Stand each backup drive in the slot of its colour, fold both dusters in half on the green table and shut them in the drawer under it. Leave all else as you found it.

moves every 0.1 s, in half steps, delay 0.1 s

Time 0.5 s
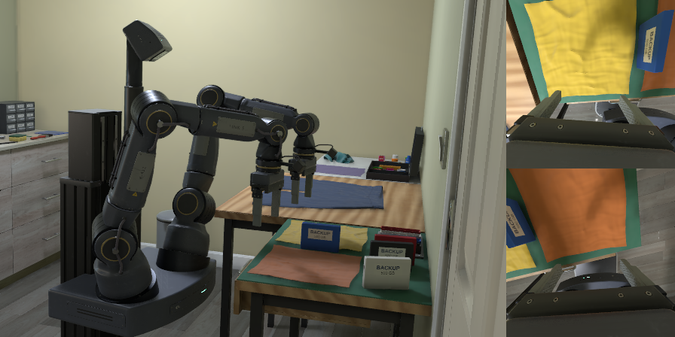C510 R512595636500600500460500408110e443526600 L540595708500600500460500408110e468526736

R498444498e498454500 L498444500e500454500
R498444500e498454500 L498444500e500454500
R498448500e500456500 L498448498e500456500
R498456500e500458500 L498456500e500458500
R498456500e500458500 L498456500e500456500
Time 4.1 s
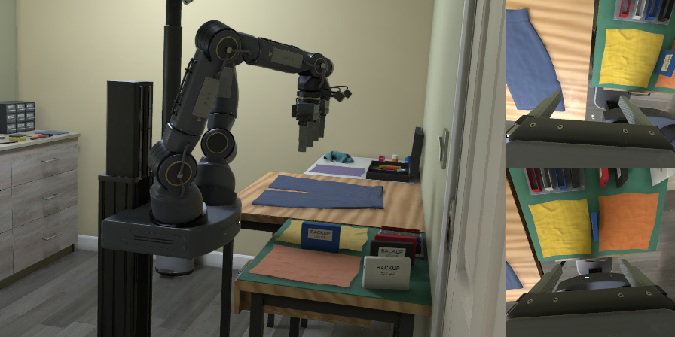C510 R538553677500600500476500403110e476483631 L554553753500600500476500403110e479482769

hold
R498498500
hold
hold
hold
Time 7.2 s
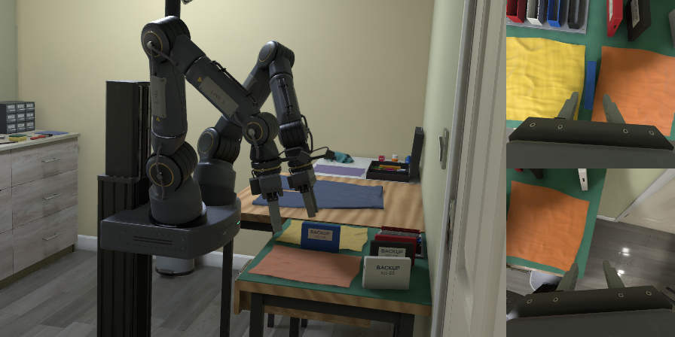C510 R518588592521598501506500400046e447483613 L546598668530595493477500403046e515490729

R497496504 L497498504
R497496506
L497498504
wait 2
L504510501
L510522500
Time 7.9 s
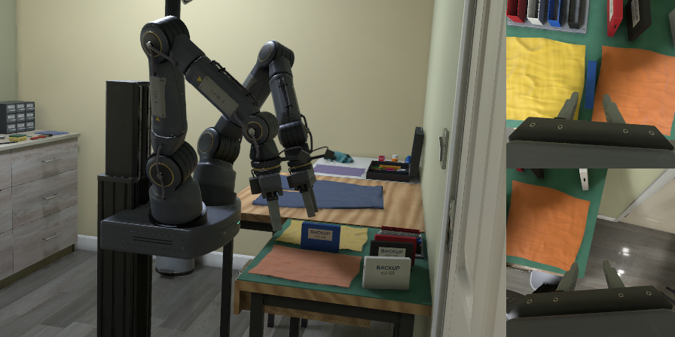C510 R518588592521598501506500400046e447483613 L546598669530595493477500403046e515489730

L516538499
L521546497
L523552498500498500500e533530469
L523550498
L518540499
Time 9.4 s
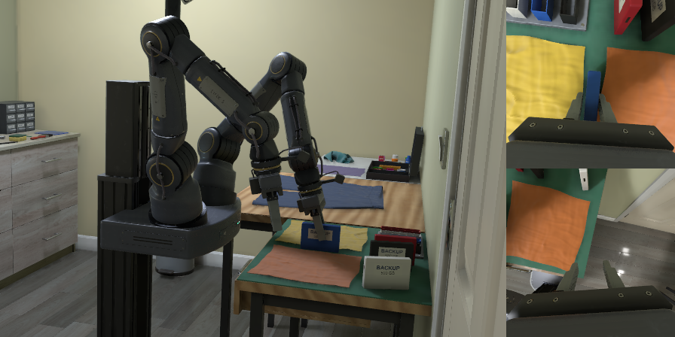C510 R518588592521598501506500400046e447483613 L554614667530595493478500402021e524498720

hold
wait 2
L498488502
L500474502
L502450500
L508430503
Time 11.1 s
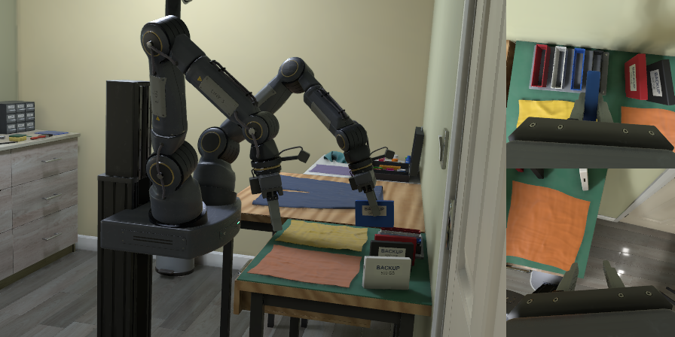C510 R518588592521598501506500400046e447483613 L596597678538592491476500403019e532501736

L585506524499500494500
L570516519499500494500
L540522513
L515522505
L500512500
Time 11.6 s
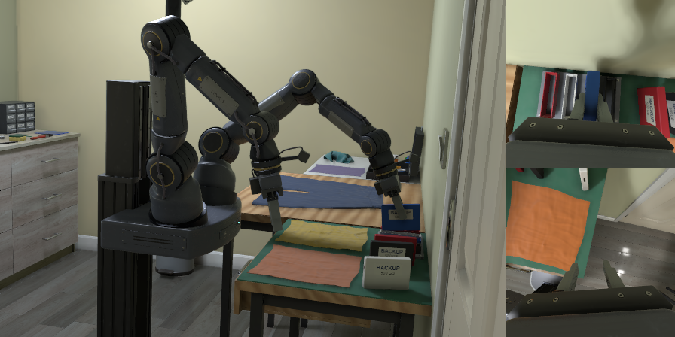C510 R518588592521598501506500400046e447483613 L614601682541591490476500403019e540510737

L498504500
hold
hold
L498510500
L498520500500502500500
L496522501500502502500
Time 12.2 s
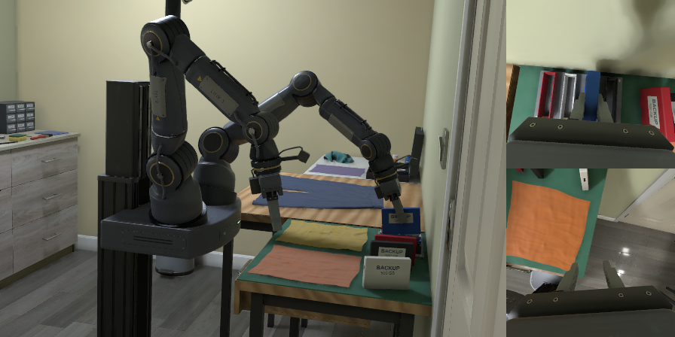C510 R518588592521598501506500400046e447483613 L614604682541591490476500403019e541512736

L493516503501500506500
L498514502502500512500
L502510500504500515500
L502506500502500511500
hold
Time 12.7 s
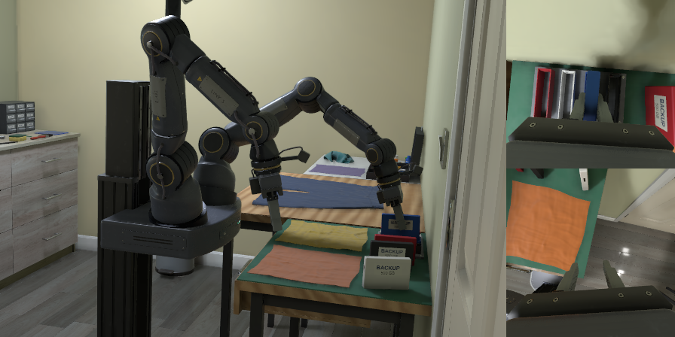C510 R518588592521598501506500400046e447483613 L614608682533594492476500403019e545517736

hold
hold
L500506502
L500514502502500502500
L500520500501500504500
L500518500501500504527
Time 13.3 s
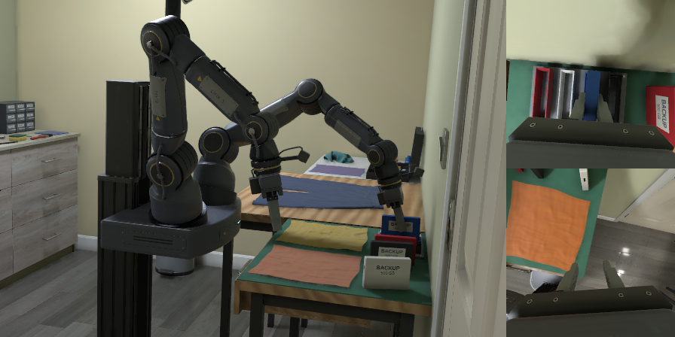C510 R518588592521598501506500400046e447483613 L614610682532595492476500403019e545518735

L500510502
L500502502
hold
hold
hold
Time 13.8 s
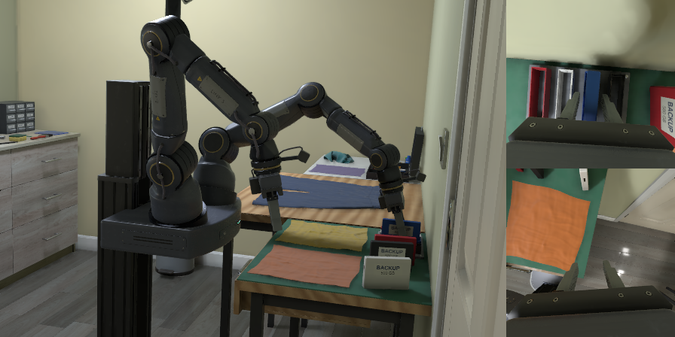C510 R518588592521598501506500400046e447483613 L614613682530595493476500403046e546520734

hold
L498486502
L498472500
L497446495
L492430487500498500500
L477436458500496500500e483478483
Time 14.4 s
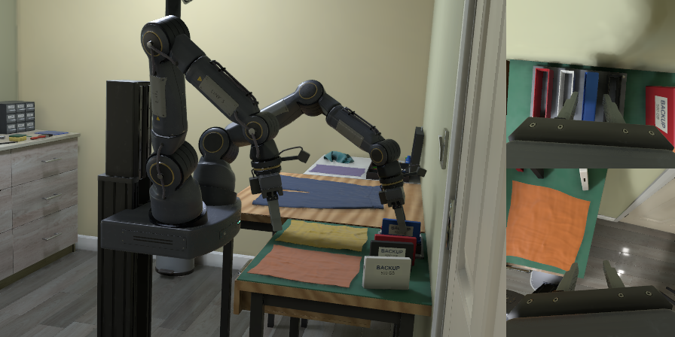C510 R518588592521598501506500400046e447483613 L614607682530595493476500403046e545518735

L459462428500492500500e486488459
L452482409500490500500
L451492403500490500500
L451498405500490500500
L449498405500490500500
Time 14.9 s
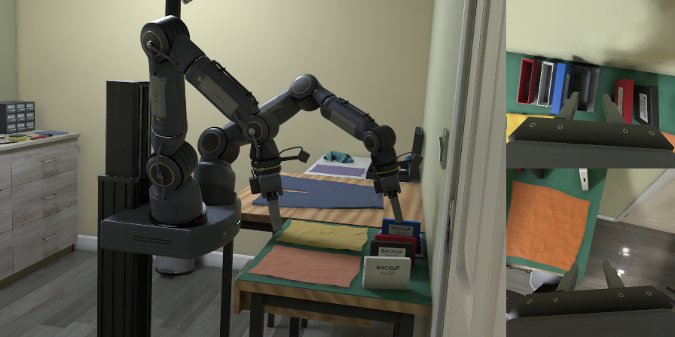C510 R518588592521598501506500400046e447483613 L605598663530595495482500402046e541514724

L448498406500490500500
L449498404498490500500
L453498413498492498500
L460498425500492498500
L470498447500494500500
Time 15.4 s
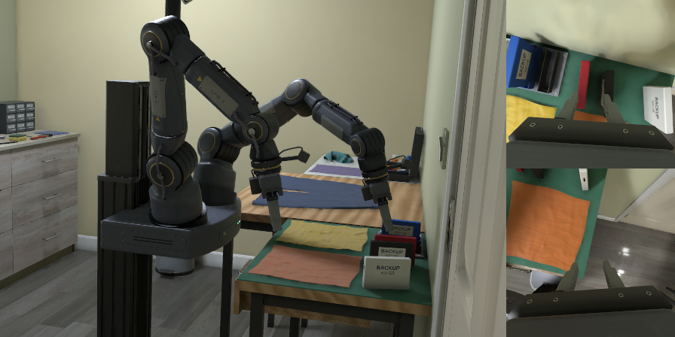C510 R518588592521598501506500400046e447483613 L592598639531595497491500400046e535518704

L481498469
L490498486
hold
hold
hold
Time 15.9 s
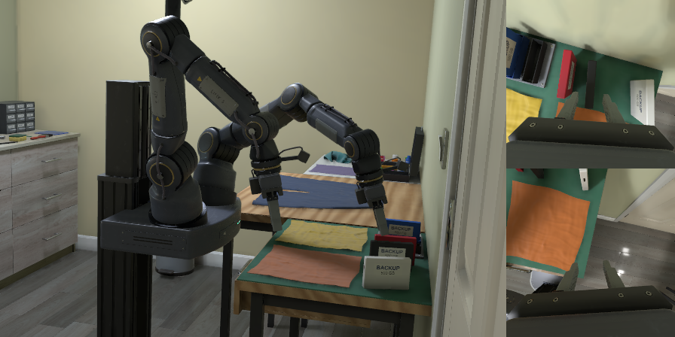C510 R518588592521598501506500400046e447483613 L588598630531595498494500400046e533521697

L504510503e510514502
L510522502
R500498502 L520538503500498500500
L524544502
L524550502
L522548500
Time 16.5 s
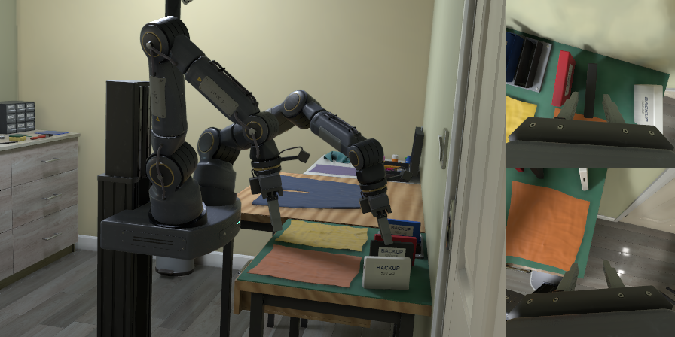C510 R518588592521598501506500400046e447483613 L592605630531595499494500400046e536526696

L520540501
L514528502
L508514503
L502504502
hold
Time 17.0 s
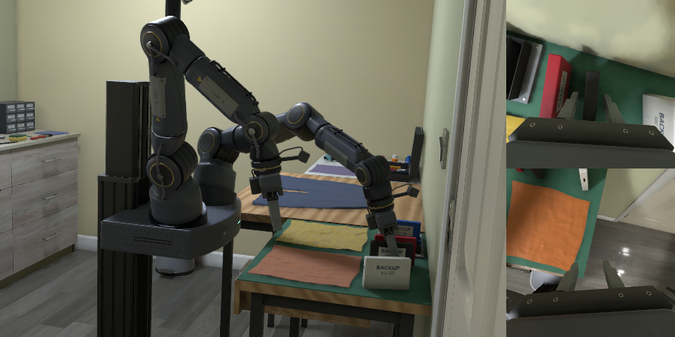C510 R518588592521598501506500400046e447483613 L596614630531595499494500400046e538534694

L498498502498500500460
L498498502498500500460
L498498502500500500460
hold
L498498502500500500463
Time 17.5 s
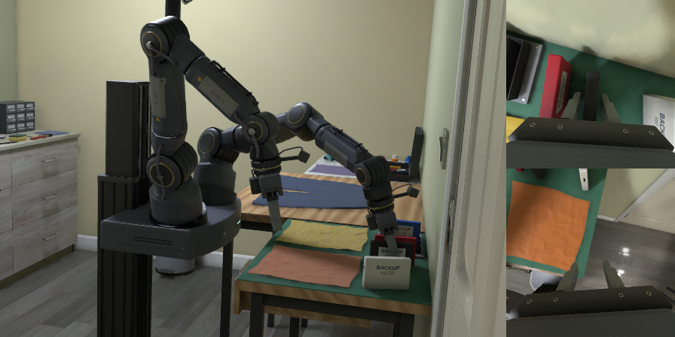C510 R518588592521598501506500400046e447483613 L596615630531595498494500400030e538534694

hold
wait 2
L500496502
L500486502
L498470502
L498442502
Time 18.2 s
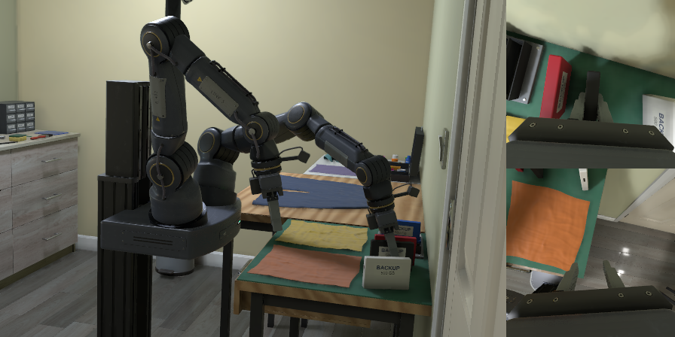C510 R518588592521598501506500400046e447483613 L596613630531595498495500400019e538534694

L497418504
L501400508
L503398517500502498500
L515430547499506496500
L528470579499510492500e516448578
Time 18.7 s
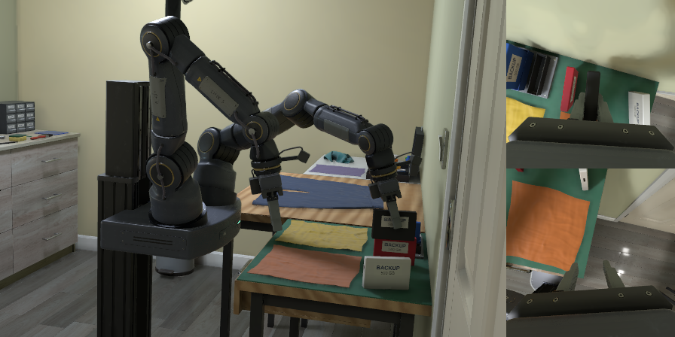C510 R518588592521598501506500400046e447483613 L597592632532595498493500400019e535525697

L536502603499512492500e521454593
L534516603499514492500e516466588
L534520601499514492500
L534522601499514492500
L530526590499512494500
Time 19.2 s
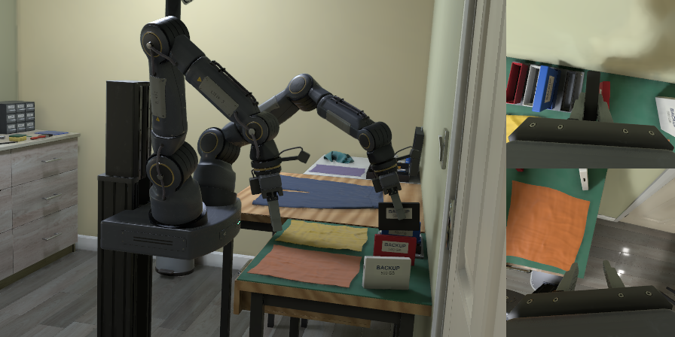C510 R518588592521598501506500400046e447483613 L606594657538592493482500402019e539514718

L523534571499510494500
L512532540
L503526517
L499516504
hold
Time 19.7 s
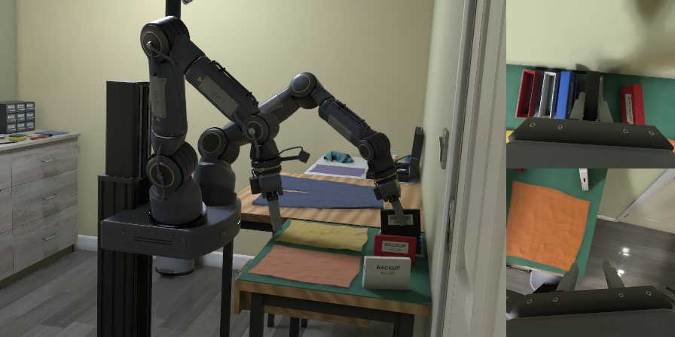C510 R518588592521598501506500400046e447483613 L611602669541591490476500403019e541513728

hold
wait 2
L498508502498502498500
L498520502
L495524503499500504500
L495516503503500509500
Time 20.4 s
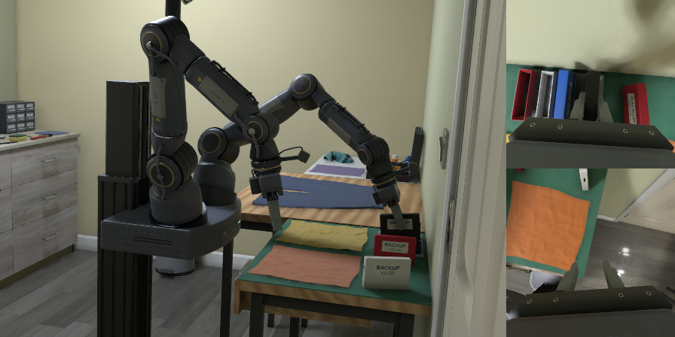C510 R518588592521598501506500400046e447483613 L610605669541590489475500403019e541514728

L498512502504500513500
L500510502504500513500
L500506502
L500502502499500504500
hold
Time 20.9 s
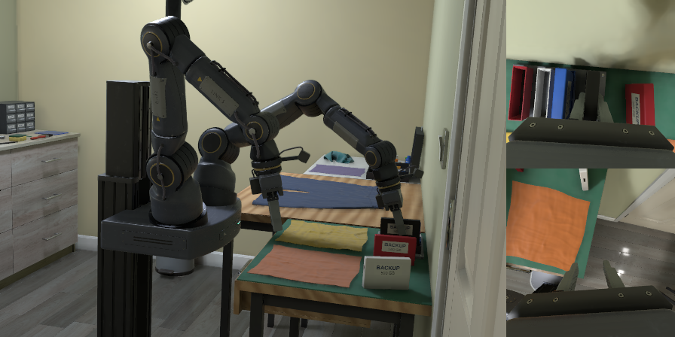C510 R518588592521598501506500400046e447483613 L611608669533594492476500403019e544518727

L498496502500500500500
L498498502
L498506502502500502500
L500514500
L500518500501500504500
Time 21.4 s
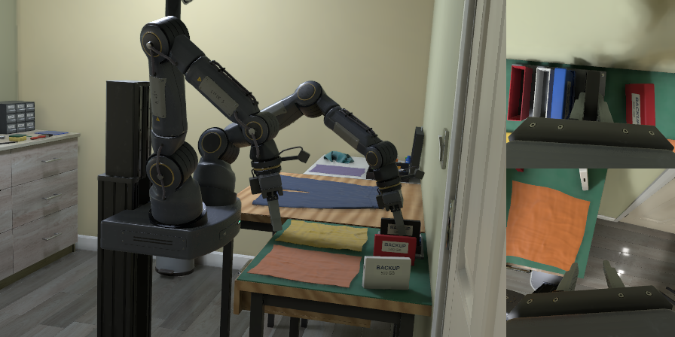C510 R518588592521598501506500400046e447483613 L611609669532594492476500403019e545519727

L500518502500500502527
L500510502
L498502502500500500500
hold
hold
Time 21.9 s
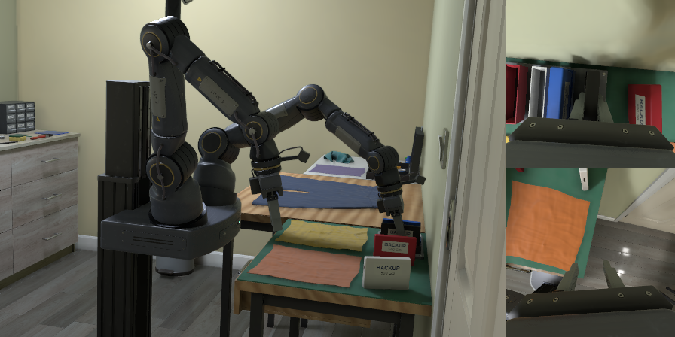C510 R518588592521598501506500400046e447483613 L611612669530595492476500403025e546522726

hold
hold
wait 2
L500490502
L500476502
L498454500
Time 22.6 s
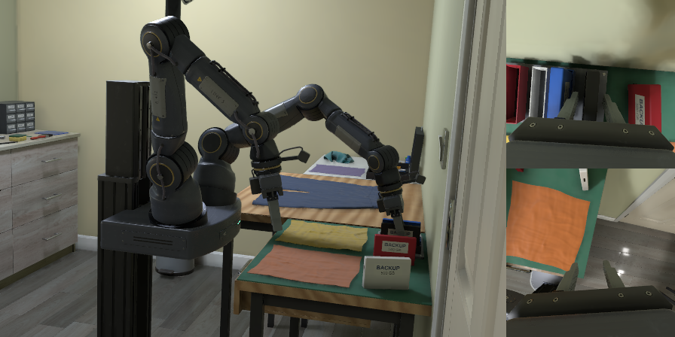C510 R518588592521598501506500400046e447483613 L611611669530595492476500403046e546522726

L493438495
L478436472500496500500
L460452449500492500500e482482473
L446472430500490500500
L445488428500490500500
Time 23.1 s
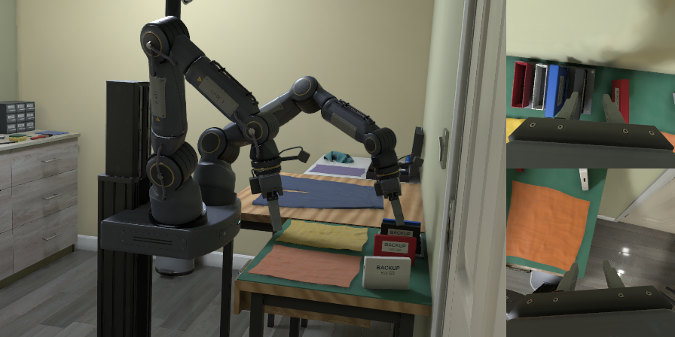C510 R518588592521598501506500400046e447483613 L605598662531595493479500402046e542516724

L446496430500490500500
L453498442500492500500
L466500460500494500500
L480498476
L489498490
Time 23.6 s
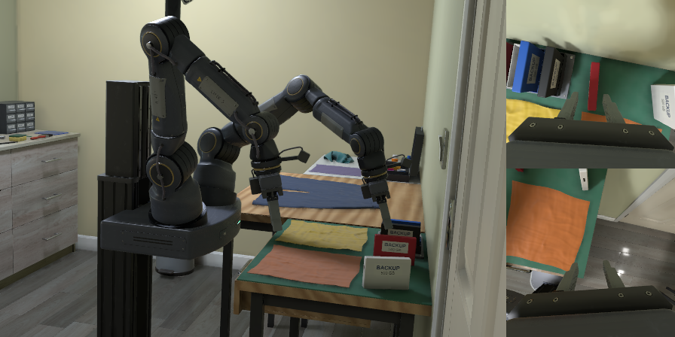C510 R518588592521598501506500400046e447483613 L594598646531595496486500401046e537515712

L496498499
hold
L500498502
L500500502
L504510501
L510522502
L518536501
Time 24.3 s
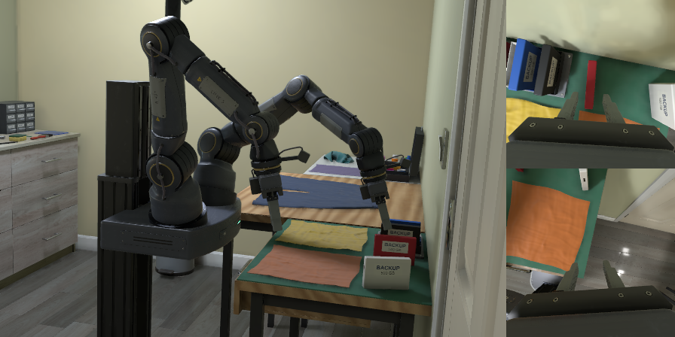C510 R518588592521598501506500400046e447483613 L594598645531595496486500401046e537515711

L522546500
L525550498
L524548500500500502500
L520540499
L512528500
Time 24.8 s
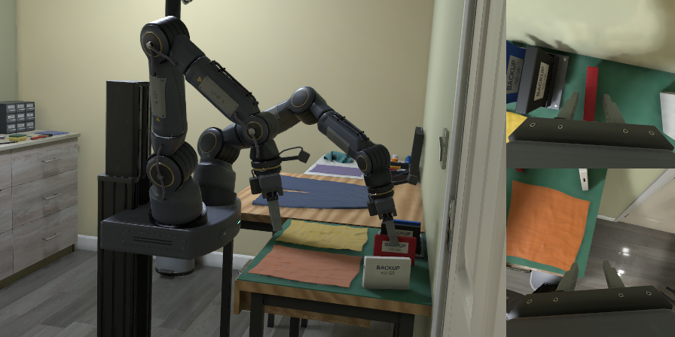C510 R518588592521598501506500400046e447483613 L600610645530595496486500401046e541524707

L506514501
hold
hold
L500498502500500498460
L500498502500500498460
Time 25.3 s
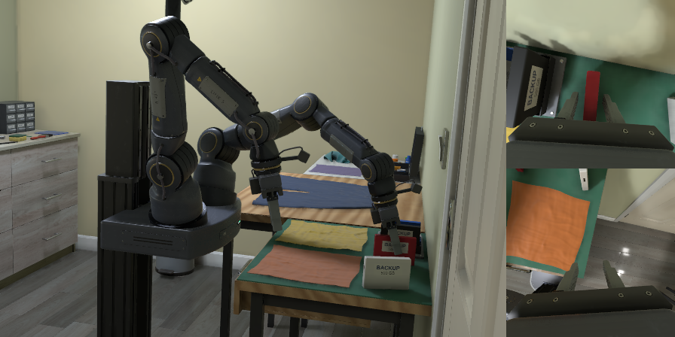C510 R518588592521598501506500400046e447483613 L602614644530595496486500401046e542528706

L498498502500500500460
hold
L498498502500500500465
hold
hold
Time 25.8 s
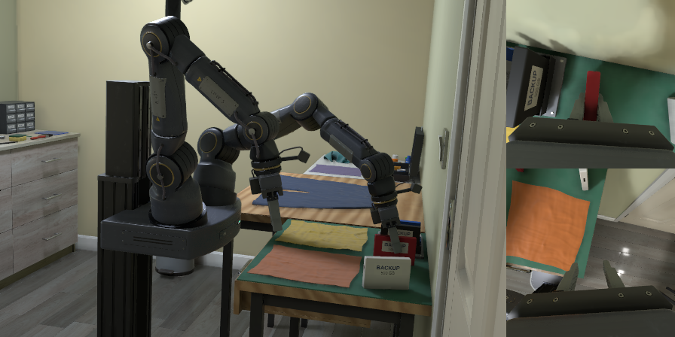C510 R518588592521598501506500400046e447483613 L602614644531595496486500401019e542528706

L500488502
L500470502
L500440502
L499418504e493470517
L503406519
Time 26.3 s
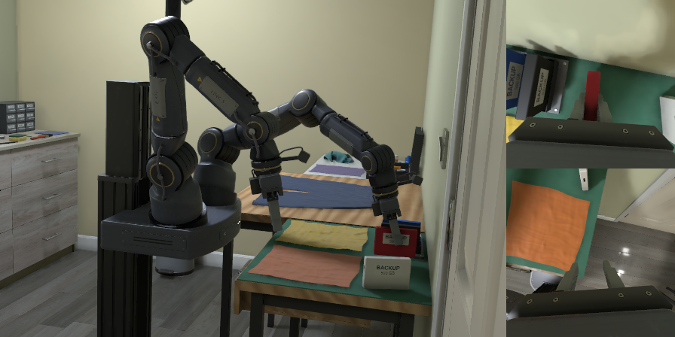C510 R518588592521598501506500400046e447483613 L602606644531595496486500401019e541525707

L509410542498502498500
L519434572499504496500
L525462595499504496500
L529484608499504496500
L531486610499504494500
